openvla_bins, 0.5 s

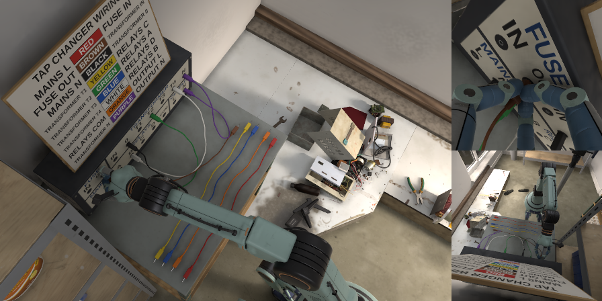R -324 71 1140, -68 -14 72, 21 -98 1, 2, tips 0 -13 144, 1 0 139, -12 5 145. Base. Camera 1246, 7 -39 -92

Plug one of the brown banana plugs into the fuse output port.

134 130 124 128 128 128 10 129 111 138 139 135 135 108 142 143 128 128 128
